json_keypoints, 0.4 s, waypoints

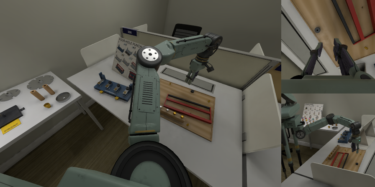R 795 -218 125, 0 1 -100, -67 75 1, 33. Base. Head 12 48. Camera 233 16 543, 65 14 -74, 21 -98 0
{"arm": {"points": [795.3, -218.3, 245.3, 812.7, -237.5, 125.1, 777.1, -197.6, 125.5]}, "base": [0.0, 0.0, 0.000], "head": [0.208, 0.838]}

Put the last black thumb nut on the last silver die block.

{"arm": {"points": [804.0, -266.1, 208.7, 824.0, -283.6, 88.6, 783.1, -249.1, 88.7]}, "base": [0.0, -0.1, 0.000]}
